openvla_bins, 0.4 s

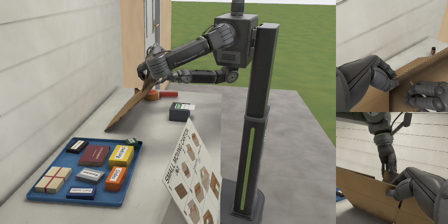R -78 -166 1720, -70 67 -24, -65 -74 -17, 0, tips 13 33 104, 18 42 106, 4 43 105, -11 43 102, -24 40 92. L -130 -199 1705, 10 73 67, 98 5 -21, 0, tips 12 -29 104, 17 -38 103, 6 -40 103, -10 -40 102, -24 -40 92. Base. Camera 746, 1 -92 -40

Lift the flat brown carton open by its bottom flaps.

135 111 123 125 134 113 1 128 128 128 128 128 128 128 128 128 128 128 128 128 128 128 112 97 115 127 128 124 0 128 128 128 128 128 128 128 128 128 128 128 128 128 128 128 128 128 128
